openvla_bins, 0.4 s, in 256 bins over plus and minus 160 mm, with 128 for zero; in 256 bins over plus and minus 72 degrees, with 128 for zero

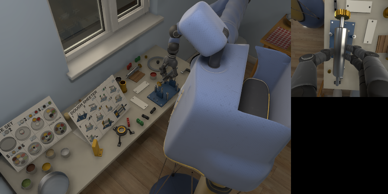R 165 -155 1860, -9 71 70, -76 -50 42, 28, tips 0 -26 176, 15 26 178, -15 24 178. Base. Camera 1523, 0 -64 -77

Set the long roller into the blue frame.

125 138 152 127 129 130 22 128 128 128 128 128 128 128 128 128 128 128 128
